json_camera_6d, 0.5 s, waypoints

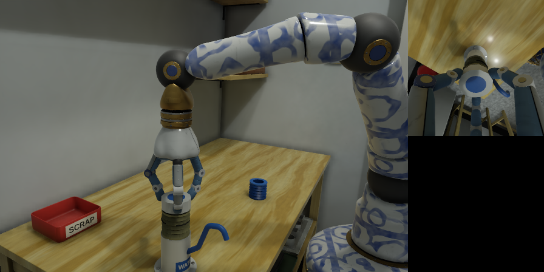R -56 125 606, -2 97 24, 93 11 -36, 52, tips 0 -34 146, 29 16 146, -30 18 146. Base. Camera 428, 3 -97 -24
{"arm": {"position": [-0.056, 0.125, 0.606], "rotation": [0.373, -0.216, 0.902, 0.927, 0.113, -0.357], "gripper": 0.052, "thumb": [0.000, -0.034, 0.146], "index": [0.029, 0.016, 0.146], "middle": [-0.030, 0.018, 0.146]}, "base": [0.000, 0.000, 0.000]}

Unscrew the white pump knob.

{"arm": {"position": [-0.057, 0.123, 0.604], "rotation": [0.442, -0.201, 0.874, 0.896, 0.134, -0.423], "gripper": 0.054, "thumb": [0.000, -0.035, 0.146], "index": [0.030, 0.017, 0.146], "middle": [-0.031, 0.018, 0.146]}, "base": [0.000, 0.000, 0.000]}
